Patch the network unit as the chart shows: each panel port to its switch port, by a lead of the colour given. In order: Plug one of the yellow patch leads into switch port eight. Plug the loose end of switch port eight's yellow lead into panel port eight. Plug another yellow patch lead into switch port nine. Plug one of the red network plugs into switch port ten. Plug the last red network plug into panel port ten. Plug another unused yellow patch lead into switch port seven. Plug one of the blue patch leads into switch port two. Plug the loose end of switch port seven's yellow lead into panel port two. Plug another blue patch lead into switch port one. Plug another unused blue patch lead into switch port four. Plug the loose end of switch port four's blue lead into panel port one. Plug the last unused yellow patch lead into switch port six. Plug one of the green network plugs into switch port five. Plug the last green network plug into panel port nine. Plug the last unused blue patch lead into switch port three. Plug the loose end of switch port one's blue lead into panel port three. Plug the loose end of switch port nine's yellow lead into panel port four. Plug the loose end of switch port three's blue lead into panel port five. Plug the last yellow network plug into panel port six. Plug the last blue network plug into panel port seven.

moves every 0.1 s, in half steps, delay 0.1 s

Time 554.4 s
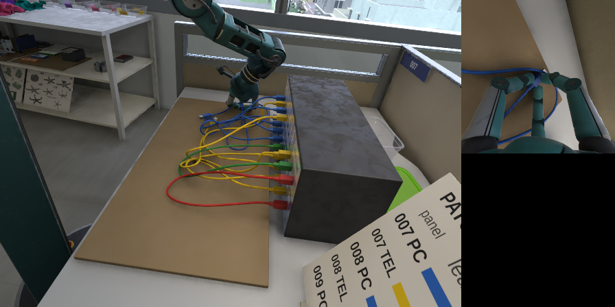C535 R515605474502581559588471537015t500484652i512507652m485509653e476519426

Ri496498500
Ri499500500
Rt500503499i494497497m506497498
Rt500504499i493496496m507496497
hold
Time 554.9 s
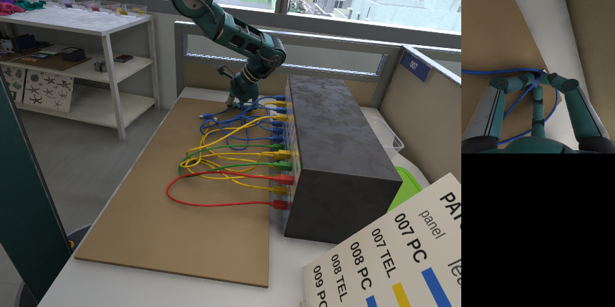C535 R515605474502580559588470537013t500484652i510506653m486508652e476519426

hold
R500508500t500503498
hold
hold
R500508500
